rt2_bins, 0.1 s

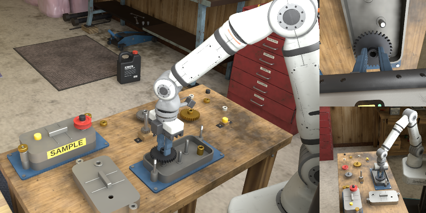R 376 302 72, 0 -1 -100, -97 -25 0, 22. Base. Camera -397 703 746, 77 -37 -51, -40 -91 6

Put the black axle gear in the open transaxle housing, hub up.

0 127 128 127 128 128 128 253 128 128 128
